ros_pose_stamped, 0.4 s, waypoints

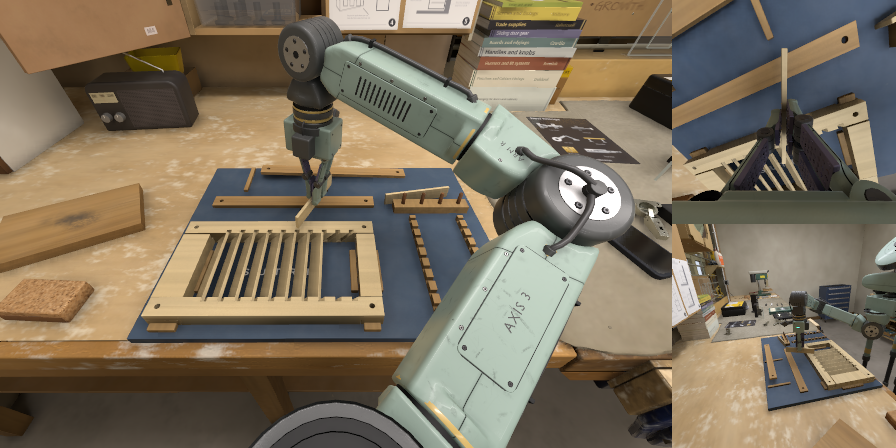R 688 42 89, 1 3 -100, -40 -92 -4, 5. Base. Head 0 44. Camera 239 0 433, 72 0 -69, 0 -100 0
pose: {position: {x: 0.6878, y: 0.0418, z: 0.0889}, orientation: {x: -0.979, y: 0.204, z: -0.003, w: 0.017}}
gripper: {position: 0.0051}
base: {forward: 0.0000, left: 0.0000, turn_left: 0.000}
head: {pan: 0.001, tilt: 0.767}

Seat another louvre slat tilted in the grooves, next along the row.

pose: {position: {x: 0.6203, y: 0.0017, z: 0.0896}, orientation: {x: -0.988, y: 0.003, z: 0.000, w: 0.155}}
gripper: {position: 0.0000}
head: {pan: 0.002, tilt: 0.767}
